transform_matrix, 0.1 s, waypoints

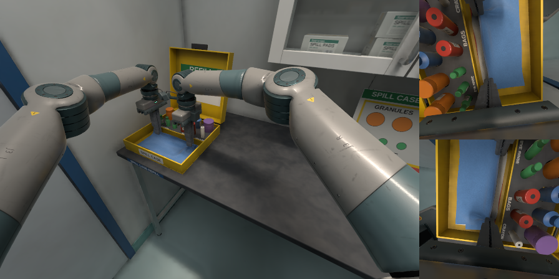R 720 60 39, 0 0 -100, 85 -52 0, 2. L 818 217 39, 0 0 -100, -85 53 0, 2. Base. Head -2 36. Camera 145 -2 479, 80 -3 -59, -4 -100 0
right matrix: 0.524 0.852 -0.001 0.720 0.852 -0.524 0.002 0.060 0.001 -0.002 -1.000 0.039; gripper: 0.002
left matrix: -0.527 -0.850 0.000 0.818 -0.850 0.527 0.003 0.217 -0.003 0.002 -1.000 0.039; gripper: 0.002
base: 0.000 0.000 0.000
head: -0.036 0.629

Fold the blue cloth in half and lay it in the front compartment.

right matrix: 0.524 0.852 -0.002 0.717 0.852 -0.524 0.000 0.061 -0.001 -0.001 -1.000 0.047; gripper: 0.000
left matrix: -0.523 -0.853 -0.006 0.816 -0.853 0.523 -0.002 0.219 0.005 0.004 -1.000 0.046; gripper: 0.000
